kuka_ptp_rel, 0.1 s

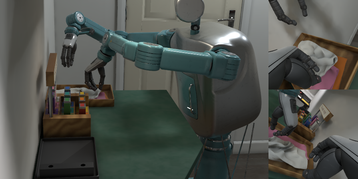R joints 92 43 -45 76 95 -82 -33, 647 -237 932, 6 13 -99, 48 87 14, 33, tips 15 23 125, 21 70 125, 4 71 125. L joints 116 2 -92 84 77 -73 56, 544 -96 861, -16 9 -98, -85 49 18, 8, tips 14 -35 124, 22 -59 126, 4 -58 125. Torso joints 134. Base. Camera 883 1522 1416, -28 -90 -32, -96 29 4

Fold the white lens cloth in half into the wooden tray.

R: GRIP(32.9)
L: PTP_REL {A1 -0.31, A2 0.04, A3 -0.48, A4 0.37, A5 -1.34, A6 0.31, A7 1.76}
L: GRIP(41.3)
L: SET_index({index_x 0.1, index_y -1.7, index_z -0.4})
L: SET_middle({middle_x 0.0, middle_y 0.9, middle_z -1.3})
